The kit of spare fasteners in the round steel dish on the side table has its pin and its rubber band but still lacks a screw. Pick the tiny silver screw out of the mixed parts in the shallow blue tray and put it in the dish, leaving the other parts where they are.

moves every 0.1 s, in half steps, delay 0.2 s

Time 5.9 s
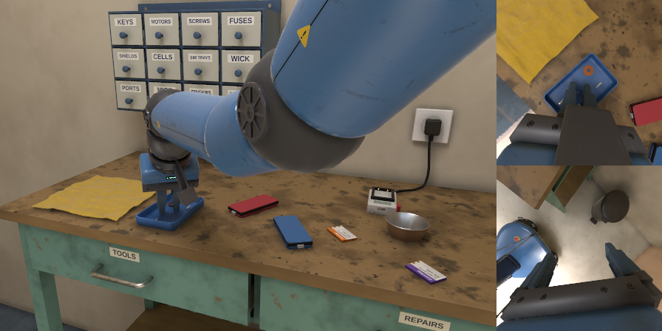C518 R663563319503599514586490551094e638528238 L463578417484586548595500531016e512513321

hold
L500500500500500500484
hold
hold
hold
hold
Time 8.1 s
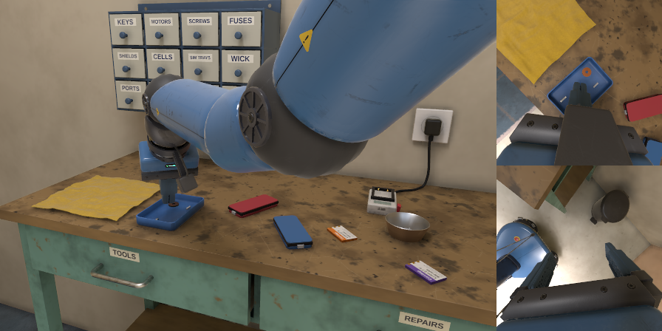C518 R663563319503599514586490551094e638528238 L463572418484586548595500531001e512514320

L552472494502508500500
L571474491502510500500
L589478489502512500500
L603484488502514500500
L609488487504514500500
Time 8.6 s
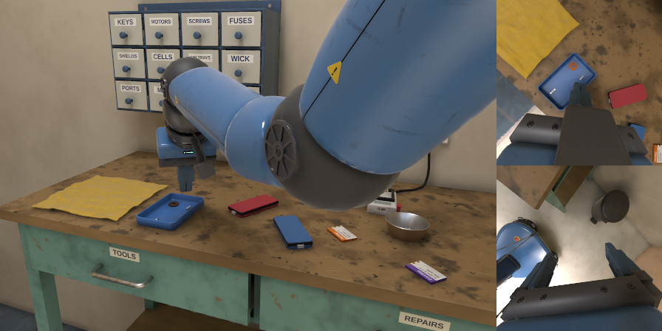C518 R663563319503599514586490551094e638528238 L474565416487585550597500526001e518520316

L609494487504514500500
L609496487504514500500
L611498487502514500500
L611498487502514500500
L611500487504516500500
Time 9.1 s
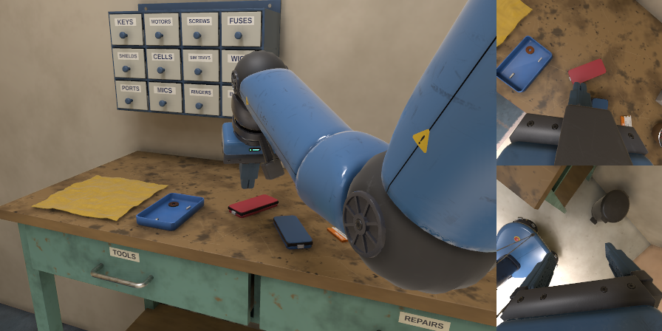C518 R663563319503599514586490551094e638528238 L504562412494584554599499513001e531529306

L609504487504514500500
L609506487504514500500
L609506487502514500500
L609508487502514500500
L607510487504514500500
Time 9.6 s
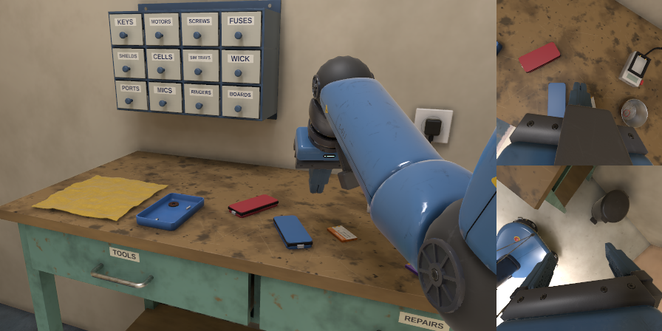C518 R663563319503599514586490551094e638528238 L535563408501582557600499499001e541534298

L599514488504516500500
L587514489504514500500
L569514490502512500500
L551514492502510500500
L532510496
